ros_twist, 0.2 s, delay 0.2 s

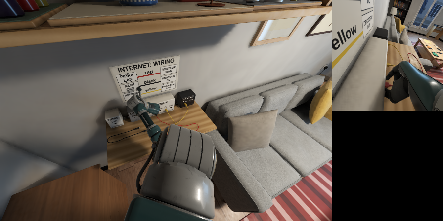R 298 -588 75, 16 -33 -93, -94 -35 -4, 12, tips 10 29 123, 16 67 126, 6 44 65, -10 42 59, -22 41 53. Base. Head -75 48. Camera 72 -83 689, 17 -64 -75, -97 -26 0

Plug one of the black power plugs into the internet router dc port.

twist: {linear: {x: -0.009, y: 0.012, z: 0.010}, angular: {x: -0.01, y: 0.04, z: 0.01}}
gripper: {position: 0.013}
thumb: {thumb_x: 0.000, thumb_y: 0.000, thumb_z: 0.000}
index: {index_x: 0.000, index_y: 0.000, index_z: 0.000}
middle: {middle_x: 0.000, middle_y: -0.006, middle_z: 0.007}
ring: {ring_x: 0.000, ring_y: 0.000, ring_z: 0.000}
little: {little_x: 0.001, little_y: 0.003, little_z: 0.006}
cmd_vel: {linear: {x: 0.000, y: 0.000}, angular: {z: 0.00}}
head: {pan: 0.00, tilt: 0.00}
